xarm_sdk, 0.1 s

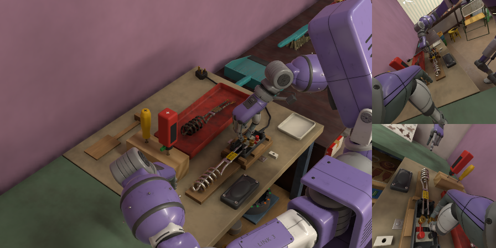R 484 -91 904, -1 0 -100, 39 92 0, 1, tips 13 35 123, 17 58 125, 7 44 67, -10 42 59. L 435 324 984, 1 0 -100, -23 97 0, 66, tips 15 8 124, 16 -102 125, 6 -43 74, -10 -40 66. Base. Camera -154 909 1926, 51 -57 -64, -74 -68 2
right.set_servo_cartesian([483.8, -91.2, 903.6, -179.8, -0.3, 157.1])
right.set_gripper_position(9)
right.move_thumb(13.3, 35.0, 123.4)
right.move_index(16.9, 58.2, 125.3)
right.move_middle(6.5, 43.9, 67.0)
right.move_ring(-10.2, 41.5, 58.7)
left.set_servo_cartesian([434.9, 324.1, 983.6, -179.8, 0.4, -166.9])
left.set_gripper_position(583)
left.move_thumb(15.4, 8.2, 124.2)
left.move_index(15.6, -101.8, 125.1)
left.move_middle(6.1, -43.5, 74.0)
left.move_ring(-10.1, -40.3, 65.9)
base.move(0.0, 0.0, 0.0)

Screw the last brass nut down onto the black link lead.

right.set_servo_cartesian([484.0, -92.1, 903.6, -179.8, -0.3, 139.4])
right.set_gripper_position(2)
right.move_thumb(18.5, 60.0, 112.8)
right.move_index(21.0, 32.0, 113.1)
right.move_middle(6.5, 43.9, 64.3)
right.move_ring(-10.2, 42.2, 56.6)
left.set_servo_cartesian([434.9, 323.9, 983.8, -179.9, 0.5, -167.0])
left.set_gripper_position(582)
left.move_thumb(15.4, 8.0, 124.3)
left.move_index(15.7, -101.6, 125.0)
left.move_middle(6.1, -43.7, 73.8)
left.move_ring(-10.1, -40.3, 66.0)
